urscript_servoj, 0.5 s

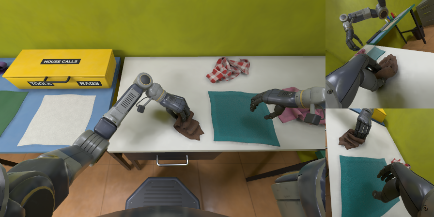R joints 89 48 -63 93 77 -92 -54, 403 -396 889, 0 0 -100, 70 71 0, 40, tips 15 19 125, 21 75 125, 4 74 125, -13 75 122, -28 77 109. L joints 4 37 -39 61 81 -85 -86, 420 -83 803, -14 -35 -92, 36 85 -38, 12, tips 15 -33 124, 20 -60 126, 3 -61 125, -13 -56 122, -28 -54 109. Torso joints 558. Base. Head 0 58. Camera 101 -2 1405, 53 0 -85, 0 -100 0
servoj([1.5528, 0.8391, -1.0974, 1.6275, 1.3460, -1.6002, -0.9402]) # right
rq_move(148) # right
set_thumb([0.015, 0.019, 0.125]) # right
set_index([0.021, 0.075, 0.125]) # right
set_middle([0.004, 0.074, 0.125]) # right
set_ring([-0.013, 0.075, 0.122]) # right
set_little([-0.028, 0.077, 0.109]) # right
servoj([0.0724, 0.6433, -0.6837, 1.0610, 1.4218, -1.4785, -1.5038]) # left
rq_move(222) # left
set_thumb([0.015, -0.033, 0.124]) # left
set_index([0.020, -0.060, 0.126]) # left
set_middle([0.003, -0.061, 0.125]) # left
set_ring([-0.013, -0.056, 0.122]) # left
set_little([-0.028, -0.054, 0.109]) # left
set_torso([0.558])
set_base([0.000, 0.000, 0.0000])
set_head([-0.0010, 1.0123])

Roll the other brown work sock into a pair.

set_middle([0.004, 0.075, 0.125]) # right
servoj([0.0552, 0.6856, -0.7345, 1.1405, 1.3159, -1.4893, -1.3767]) # left
rq_move(255) # left
set_thumb([0.018, -0.052, 0.117]) # left
set_index([0.020, -0.044, 0.120]) # left
set_middle([0.004, -0.053, 0.123]) # left
set_ring([-0.012, -0.053, 0.121]) # left
set_little([-0.027, -0.054, 0.109]) # left
set_base([0.000, 0.000, 0.0001])
set_head([0.0005, 1.0117])
